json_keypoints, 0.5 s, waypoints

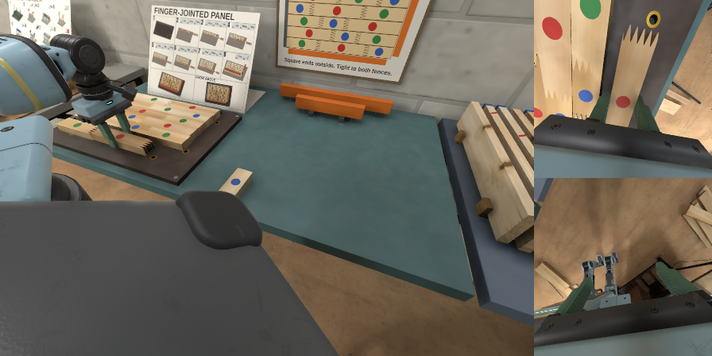R 306 -306 1157, 0 0 -100, 0 -100 0, 110. L 135 728 886, -1 1 -100, -82 -57 0, 39. Base. Head 57 44. Camera 181 69 1243, 39 61 -69, 84 -54 0
{"right": {"points": [305.5, -305.7, 1277.3, 305.5, -240.6, 1157.4, 305.5, -370.6, 1157.3]}, "left": {"points": [136.2, 727.0, 1005.6, 110.4, 711.4, 885.7, 159.3, 745.0, 885.5]}, "base": [0.0, 0.0, 0.000], "head": [0.998, 0.765]}

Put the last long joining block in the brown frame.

{"right": {"points": [305.3, -305.6, 1277.9, 305.4, -240.6, 1157.9, 305.4, -370.6, 1157.9]}, "left": {"points": [125.9, 742.3, 1001.9, 103.3, 728.9, 881.9, 146.4, 758.5, 881.9]}}
